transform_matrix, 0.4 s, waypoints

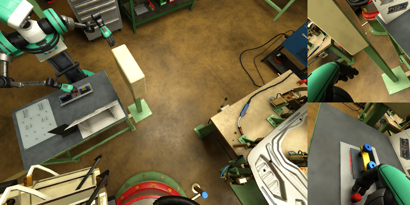R 456 -54 161, 0 0 -100, 63 77 0, 22, tips 15 29 124, 24 66 126, 6 66 125, -10 41 60, -22 39 54. L 352 481 377, 0 0 -100, -100 0 0, 96, tips 15 12 123, 21 -106 124, 4 -106 125, -13 -107 122, -28 -104 102. Base. Camera 1393 180 1415, -26 23 -94, 63 78 2
right matrix: -0.774 0.633 0.002 0.456 0.633 0.774 -0.002 -0.054 -0.003 0.000 -1.000 0.161; gripper: 0.022; thumb: 0.015 0.029 0.124; index: 0.024 0.066 0.126; middle: 0.006 0.066 0.125; ring: -0.010 0.041 0.060; little: -0.022 0.039 0.054
left matrix: -0.001 -1.000 0.001 0.352 -1.000 0.001 -0.002 0.481 0.002 -0.001 -1.000 0.377; gripper: 0.096; thumb: 0.015 0.012 0.123; index: 0.021 -0.106 0.124; middle: 0.004 -0.106 0.125; ring: -0.013 -0.107 0.122; little: -0.028 -0.104 0.102
base: 0.000 0.000 0.000

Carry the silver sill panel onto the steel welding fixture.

right matrix: -0.774 0.634 0.002 0.456 0.634 0.774 -0.002 -0.055 -0.003 -0.001 -1.000 0.186; gripper: 0.031; thumb: 0.015 0.022 0.125; index: 0.024 0.072 0.126; middle: 0.006 0.072 0.125; ring: -0.010 0.040 0.065; little: -0.021 0.040 0.057
left matrix: -0.026 -1.000 -0.003 0.368 -1.000 0.026 -0.015 0.443 0.015 0.002 -1.000 0.365
